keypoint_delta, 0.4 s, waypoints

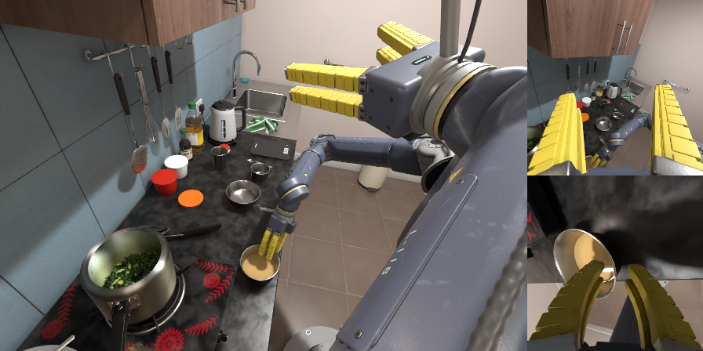R 92 732 487, -21 92 -33, 51 39 77, 37. L 108 79 354, -37 7 93, 86 -35 37, 110. Camera 782, 6 63 78, 100 -10 0

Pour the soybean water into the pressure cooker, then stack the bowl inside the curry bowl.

R500505500500502504497499496 L500500500504498502496502498
